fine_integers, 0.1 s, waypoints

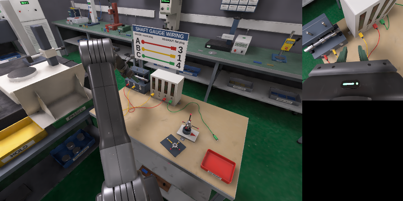R 732 -190 182, 11 -58 -81, -99 -17 -1, 34. Base. Camera -87 -27 681, 73 -24 -64, -31 -95 0
73190,-19048,18186,20317,-17147,6731,3408,0,0,0

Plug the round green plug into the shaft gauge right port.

68662,-22954,17599,18514,-18543,6061,3408,20,-12,-9
